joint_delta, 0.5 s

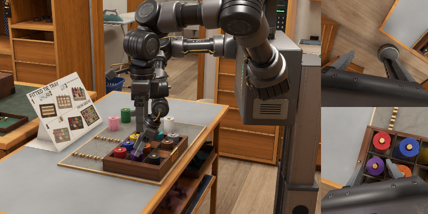R joints 90 6 -121 104 -58 -34 -4, 528 -57 102, 45 8 -89, 17 -99 0, 65. L joints -22 136 22 103 -72 39 128, 449 473 444, 0 0 -100, 0 -100 0, 110. Torso joints 874. Base. Camera 328 1629 894, 6 -94 -34, -100 -6 0

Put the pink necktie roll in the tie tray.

R540597504522515550440507 L499500501502501499502500 T501 B500500500
